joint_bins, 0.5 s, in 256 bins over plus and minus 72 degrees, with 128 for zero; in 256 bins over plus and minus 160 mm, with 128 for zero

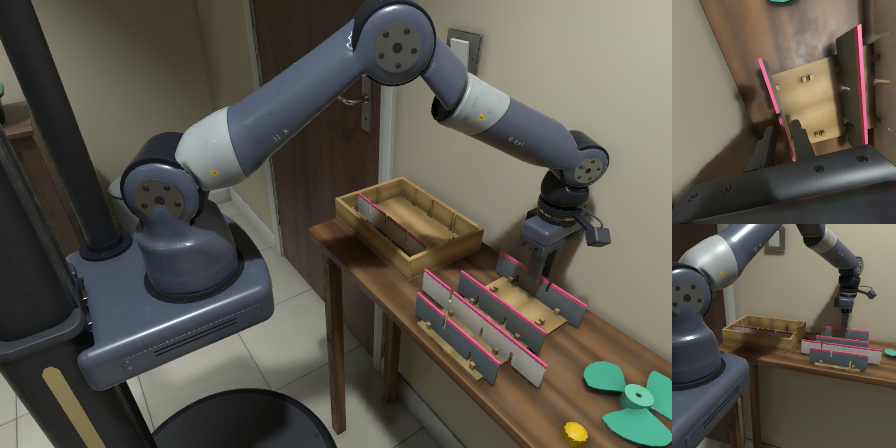R joints 28 65 52 0 63 61, 593 -280 64, 0 0 -100, -100 -3 0, 24. Torso joints 552. Base. Camera -13 -619 590, 41 72 -56, 86 -51 -3

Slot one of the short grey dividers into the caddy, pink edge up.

128 131 128 128 125 128 56 128 128 128 128
